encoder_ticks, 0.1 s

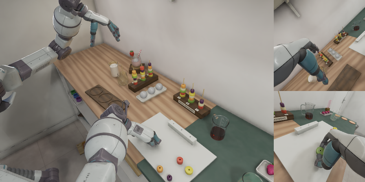R joints 122 44 -105 117 -136 88 -45, 748 -153 8, 22 19 -96, 64 -77 0, 15, tips 25 33 133, 26 82 135, 8 54 85. L joints 113 50 -38 112 68 -112 45, 688 274 399, 0 0 -100, -100 0 0, 119, tips 22 14 152, 30 -130 154, 6 -130 154. Torso joints 365. Base. Camera 584 -700 756, 19 78 -60, 94 -32 -11
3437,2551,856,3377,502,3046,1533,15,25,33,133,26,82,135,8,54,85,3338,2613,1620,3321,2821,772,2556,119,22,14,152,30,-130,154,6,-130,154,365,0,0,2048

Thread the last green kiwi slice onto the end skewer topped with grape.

3436,2550,854,3376,500,3047,1534,1,26,44,130,28,70,131,9,54,82,3338,2613,1620,3320,2821,772,2555,119,22,14,152,30,-130,154,6,-130,154,365,0,0,2048
